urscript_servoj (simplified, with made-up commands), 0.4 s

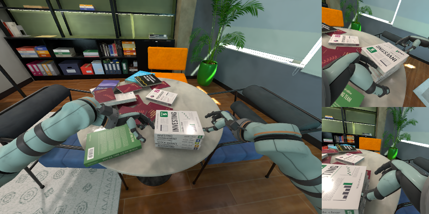R joints 45 56 -3 133 65 -94 115, 589 -210 848, 39 55 -74, 89 -44 14, 36, tips 17 8 104, 13 76 106, 5 37 63. L joints 74 52 -35 106 110 -65 72, 556 11 848, -43 -70 -56, -89 44 14, 38, tips 13 -3 104, 15 -70 106, 5 -37 62. Torso joints 68. Base. Head -4 15. Camera 300 -7 1159, 78 -7 -62, -7 -100 3
right: servoj([0.7860, 0.9753, -0.0572, 2.3157, 1.1374, -1.6479, 2.0105])
right: rq_move(141)
right: set_thumb([0.017, 0.008, 0.104])
right: set_index([0.013, 0.076, 0.106])
right: set_middle([0.005, 0.037, 0.063])
left: servoj([1.2961, 0.9134, -0.6153, 1.8555, 1.9178, -1.1392, 1.2508])
left: rq_move(135)
left: set_thumb([0.013, -0.003, 0.104])
left: set_index([0.015, -0.070, 0.106])
left: set_middle([0.005, -0.037, 0.062])
set_torso([0.068])
set_base([0.000, 0.000, 0.0000])
set_head([-0.0710, 0.2599])

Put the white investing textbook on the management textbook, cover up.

right: servoj([0.7858, 0.9647, -0.0682, 2.3134, 1.1187, -1.6506, 2.0224])
right: rq_move(119)
right: set_thumb([0.023, 0.001, 0.104])
left: servoj([1.2909, 0.9040, -0.6159, 1.8461, 1.9300, -1.1413, 1.2290])
left: rq_move(120)
left: set_thumb([0.014, -0.003, 0.104])
left: set_index([0.018, -0.080, 0.105])
set_base([0.000, 0.000, 0.0003])
set_head([-0.0691, 0.2612])
